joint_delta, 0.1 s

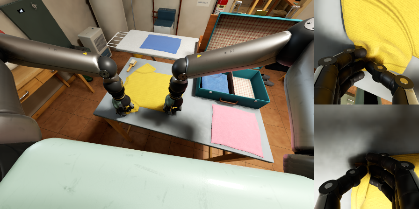R joints 104 14 -116 110 -64 4 102, 438 -34 17, 0 0 -100, 13 99 0, 1, tips 0 -7 141, 23 8 144, 0 12 145, -23 7 144. L joints 107 48 -123 129 -68 -3 -84, 396 237 16, 0 2 -100, 34 -94 -2, 0, tips 0 6 141, 23 -9 144, 0 -10 144, -23 -10 145. Torso joints 705. Base. Head 8 58. Camera 121 10 577, 52 7 -85, 14 -99 0

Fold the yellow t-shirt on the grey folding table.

R496495499493501500498499t500516491i500494498m500489496r500493497 L497500499497503499497501t500486492i500508497m500508497r500508497
